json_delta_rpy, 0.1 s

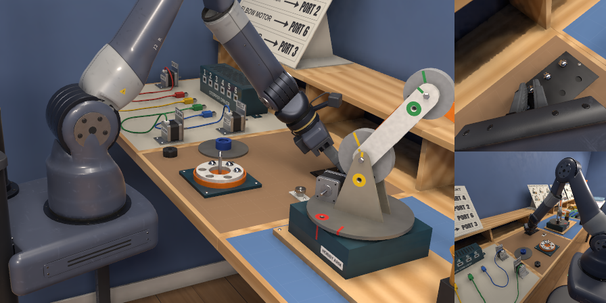R 582 -176 24, 53 -41 -74, -61 -79 0, 14. Camera -447 -1011 573, 60 71 -38, 77 -63 3

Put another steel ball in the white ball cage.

{"arm": {"position": {"x": 0.1, "y": 0.0, "z": 3.9}, "grip": 0.07}}
